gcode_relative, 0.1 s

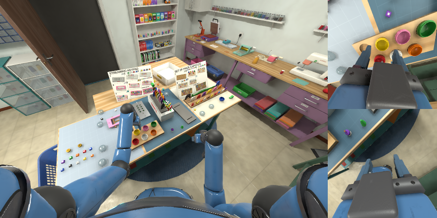R 431 -227 966, 41 0 -91, 1 -100 0, 63. L 543 213 922, 5 0 -100, 0 -100 0, 63. Base. Head 0 49. Camera 108 0 1630, 66 0 -75, 0 -100 0

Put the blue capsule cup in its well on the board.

T2 G91 G1 X1.1 Y1.0 Z12.0 A0.0 B-3.5 C0.0 S62.8
